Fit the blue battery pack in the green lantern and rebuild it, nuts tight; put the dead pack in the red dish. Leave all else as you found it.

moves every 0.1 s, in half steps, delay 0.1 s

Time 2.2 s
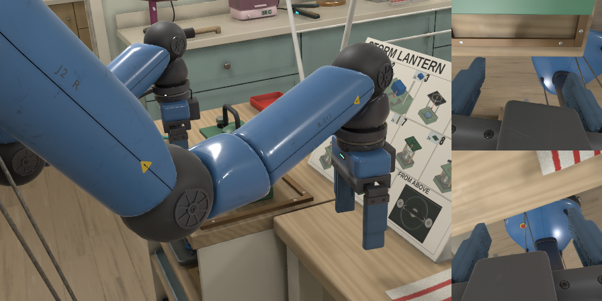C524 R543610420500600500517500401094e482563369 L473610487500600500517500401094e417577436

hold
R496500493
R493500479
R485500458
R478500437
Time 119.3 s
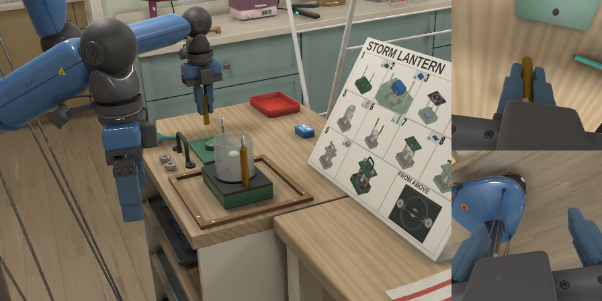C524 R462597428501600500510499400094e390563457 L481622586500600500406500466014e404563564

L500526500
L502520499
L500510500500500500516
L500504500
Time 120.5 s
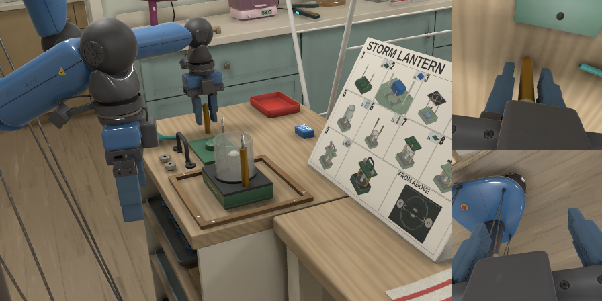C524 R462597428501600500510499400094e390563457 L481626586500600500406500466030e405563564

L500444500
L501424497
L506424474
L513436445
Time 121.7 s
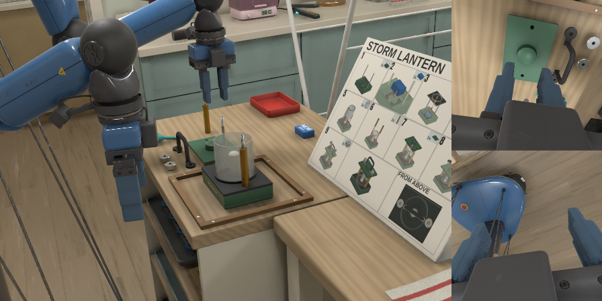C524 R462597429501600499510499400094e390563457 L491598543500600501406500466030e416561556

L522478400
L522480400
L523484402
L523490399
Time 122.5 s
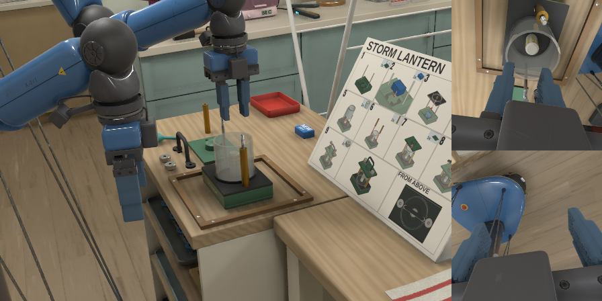C524 R462597428501600499510499400094e390563457 L502595499499600501406500465030e433550536

L515504437
L507504461
L503504483
hold
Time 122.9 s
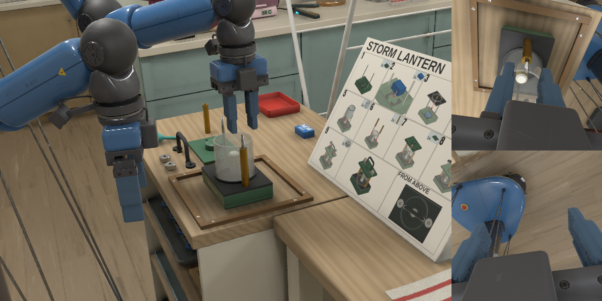C524 R462597428501600500510499400094e390563457 L504596488499600501406500465030e437546531

hold
hold
L500508500
L500520500
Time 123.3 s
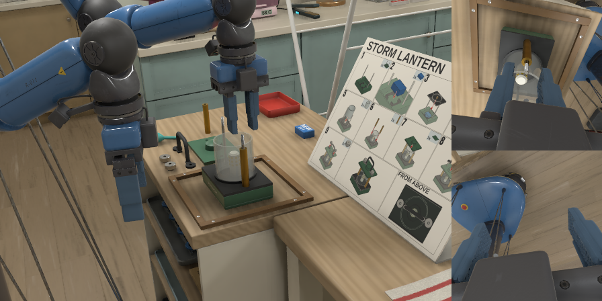C524 R462597429501600500510499400094e390563457 L504596489500600500406500466030e437546531

L498546501
L498568501
L498574501
L500568500499500498500
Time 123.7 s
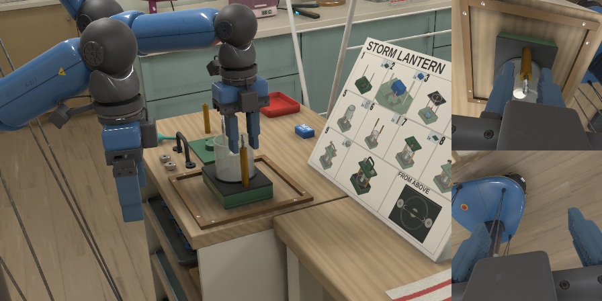C524 R462597428501600500510499400094e390563457 L504610489499600500406499466030e436547531

L500552500
L500532500
L500514500
hold
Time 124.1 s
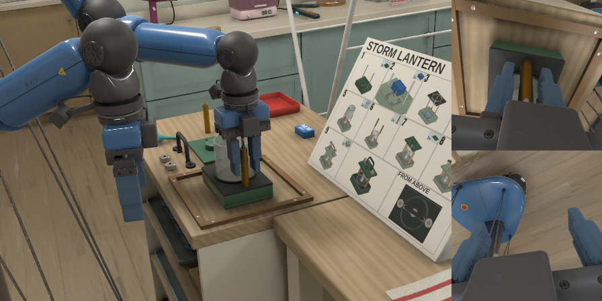C524 R462597428501600500510499400094e390563457 L504618489500600500406500466030e437546531

hold
L500498500500500500470
L500500500
hold
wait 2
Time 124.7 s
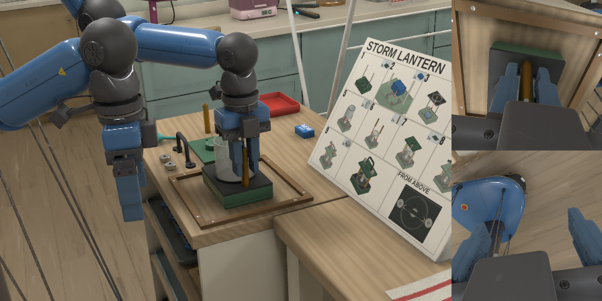C524 R462597428501600500510499400094e390563457 L504618489500600500406500466015e437546531

hold
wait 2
L500488500
L500474500
L500456500
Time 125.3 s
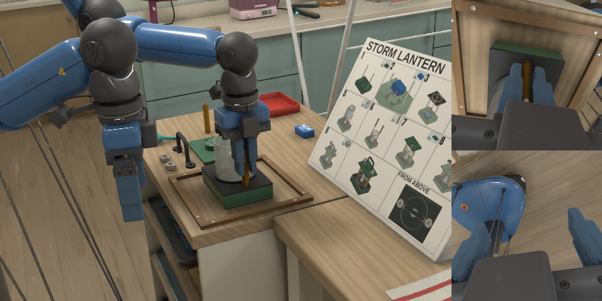C524 R462597428501600500510499400094e390563457 L504616489500600500406500466014e437546531

L500438500
L500428500
L500426500
L500426500
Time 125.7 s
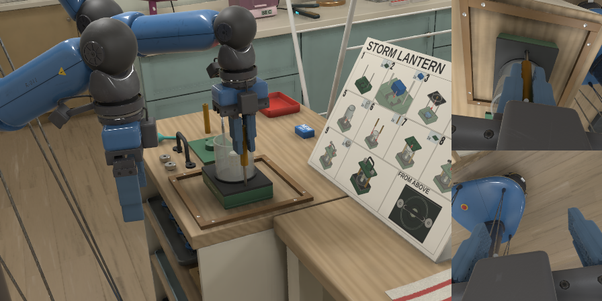C524 R462597428501600500510499400094e390563457 L504602489500600500406500466014e436547531

L500432500
L500450500
L500470500
L500486500
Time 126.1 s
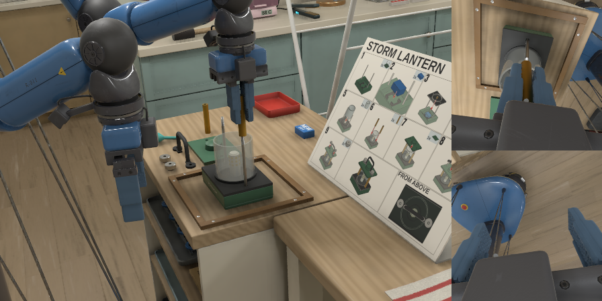C524 R462597428501600500510499400094e390563457 L504589489500600500406500466014e437546531

hold
hold
L498500516
L496502534
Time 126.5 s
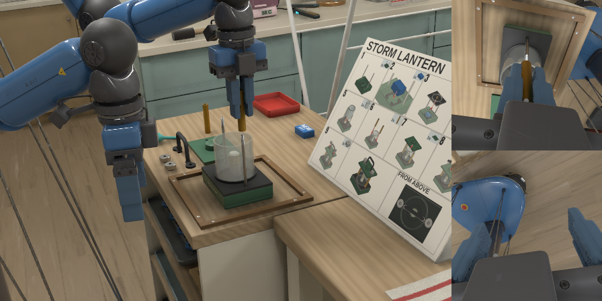C524 R462597428501600500510499400094e390563457 L504588489500600500406500466014e437546531

L492506563
L490510589
L489512602
L487512606
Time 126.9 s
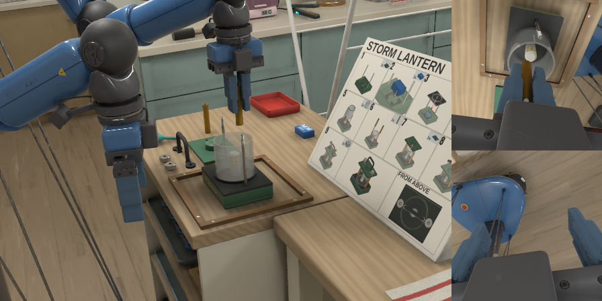C524 R462597428501600500510500400094e390563457 L502590505500600499406500466014e432552541

L487512606
L486512604
L484512605
L484512605
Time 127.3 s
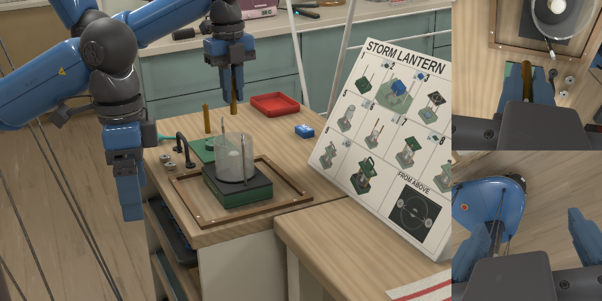C524 R462597429501600500510500400094e390563457 L499593528500600499406500466014e425557551

L484512605
L483512606
L480514606
L479514604
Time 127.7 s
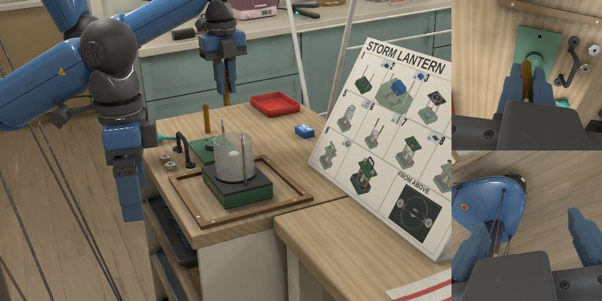C524 R462597429501600500510500400094e390563457 L495596552500600499406500466014e418560559

L476512603
L473512603
L469512601
L465516599
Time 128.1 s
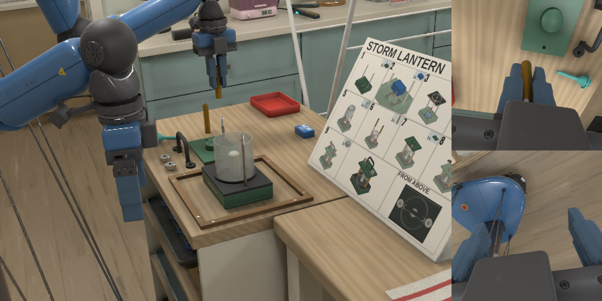C524 R462597428501600500510500400094e390563457 L490599575500600499406500466014e413561564

L463534588
L462556572
L464574551
L471578532
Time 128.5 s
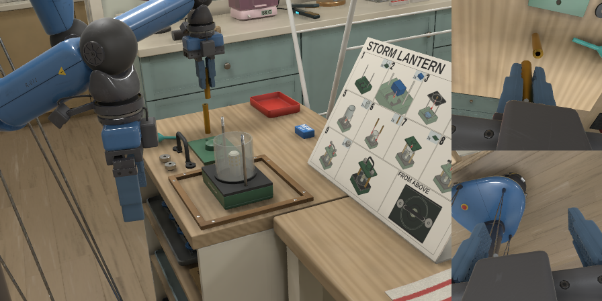C524 R462597429501600500510499400094e390563457 L482608593500600499406500466014e407563566

L478562517
L487540509
L493520505
hold
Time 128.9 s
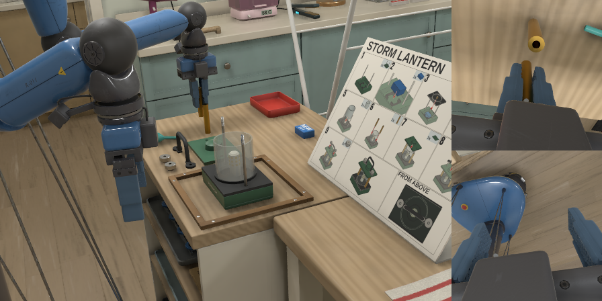C524 R462597428501600500510499400094e390563457 L477620597500600500406500466014e404563565

hold
L500508500
L500518500
L500522500
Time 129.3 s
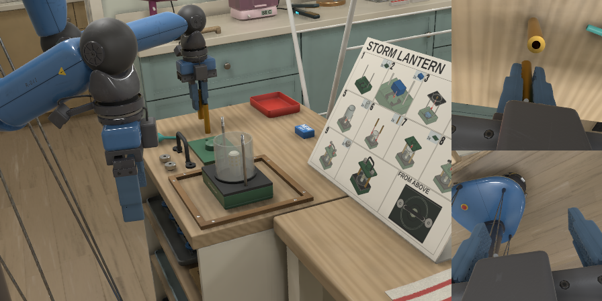C524 R462597429501600500510499400094e390563457 L477622597500600500406500466014e404563565

L500524500
L500518500
L500510500500500500516
L500504500
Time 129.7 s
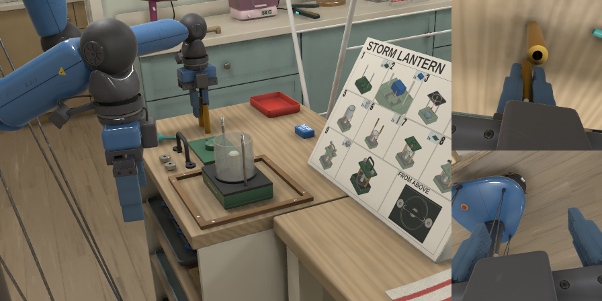C524 R462597429501600500510499400094e390563457 L477627597500600500406500466014e404563565

hold
hold
hold
hold
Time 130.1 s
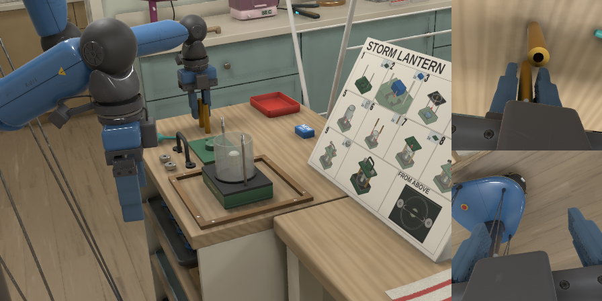C524 R462597428501600500510499400094e390563457 L477627597500600500406500466030e404563565

hold
hold
L499488498
L499470498
L500444500
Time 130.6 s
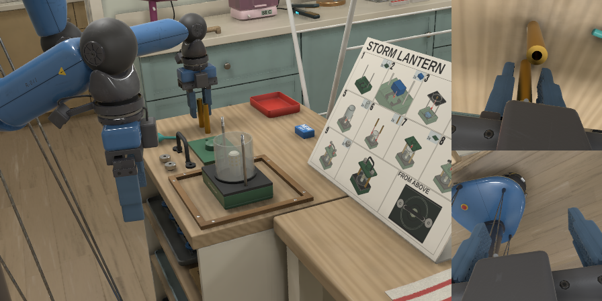C524 R462597429501600500510499400094e390563457 L477624597500600500406500466030e404563565

L502424496
L506426474
L512438446500500500540
L517456418500500500540
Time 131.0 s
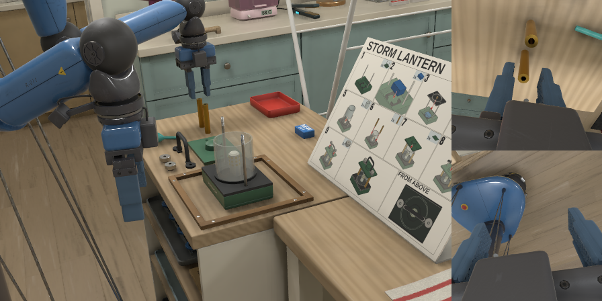C524 R462597429501600499510499400094e390563457 L479608591501600500406501466030e404563564

L521472403498500501540
L521480399498500501540
L522480398500500500540
L522480398500500500540
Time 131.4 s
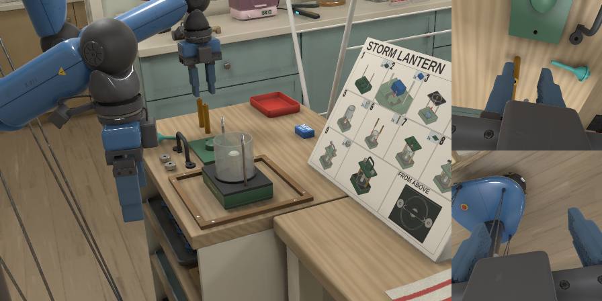C524 R462597428501600500510499400094e390563457 L483603569500600501406500466030e406563561

L522480400498500501540
L522480400498500501540
L523480399497500499540
L522482398497500499527
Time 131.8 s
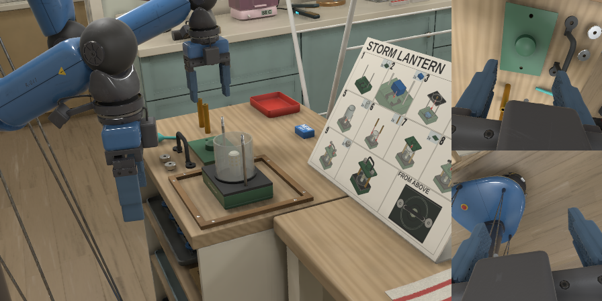C524 R462597429501600499510499400094e390563457 L488598547500600500406500466081e412562557

L522480398
L522480398
L522484400
L521492403
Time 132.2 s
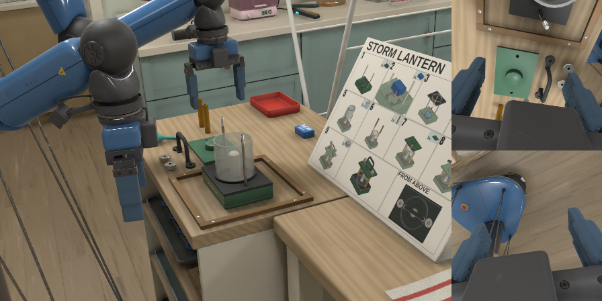C524 R462597428501600499510499400094e390563457 L493595524500600500406500466094e421558549

L520498412
L514504435
L509508460
L503506483
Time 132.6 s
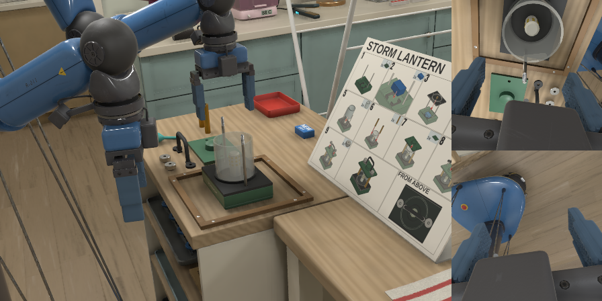C524 R462597428501600500510499400094e390563457 L496595509500600500406500466094e426555543

L501500497
hold
hold
L503510493
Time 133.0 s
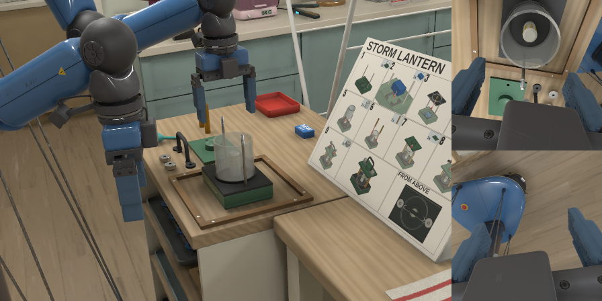C524 R462597429501600500510499400094e390563457 L496595509500600500406500466094e426555543

L506522484
L508538473
L512552468
L508558480
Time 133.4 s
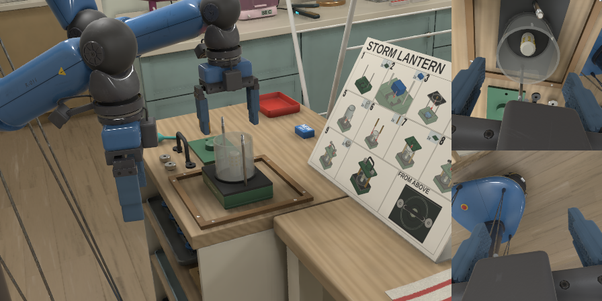C524 R462597428501600500510499400094e390563457 L498604503500600500406500466094e428554540

L503556493
L500548500
L498536501
L498524501
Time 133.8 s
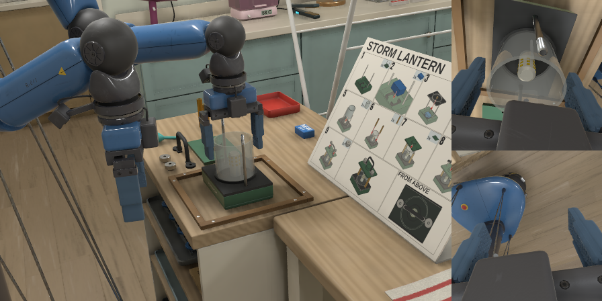C524 R462597429501600500510499400094e390563457 L499615503500600500406500466094e428554540

L500516500
L500508500
hold
hold
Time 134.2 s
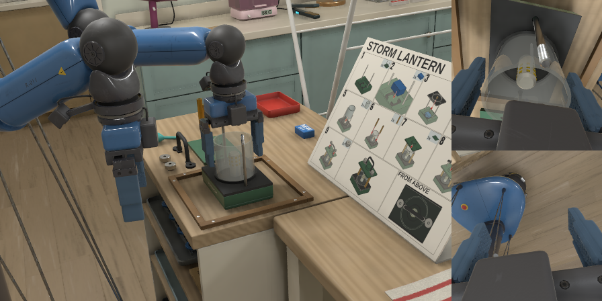C524 R462597428501600500510499400094e390563457 L499617503500600500406500466094e428554540

L500500500500500500475
hold
hold
hold
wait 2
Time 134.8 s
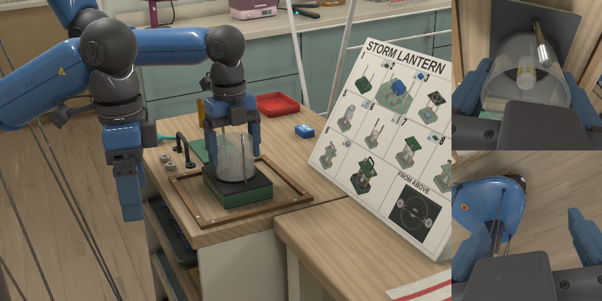C524 R462597428501600500510499400094e390563457 L499617503500600500406500466080e428554540

hold
hold
L498488501
L498474501
L500454500
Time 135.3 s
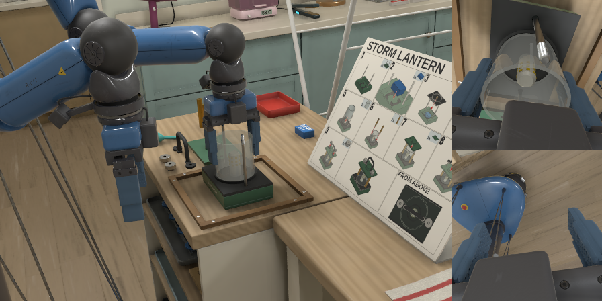C524 R462597428501600500510499400094e390563457 L499614503500600500406500466079e428554540

L500438500
L500428500
L500426500
L500428500
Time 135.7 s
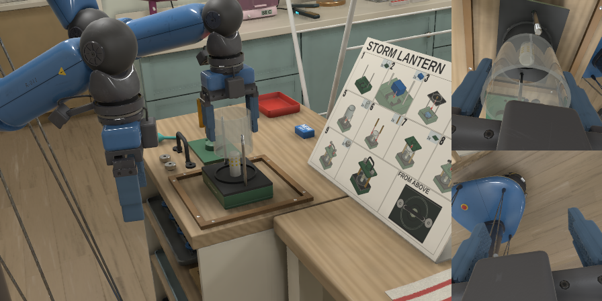C524 R462597428501600500510499400094e390563457 L499599503500600499406500466079e429553540

L500432500
L500450500
L499468498
L499486498
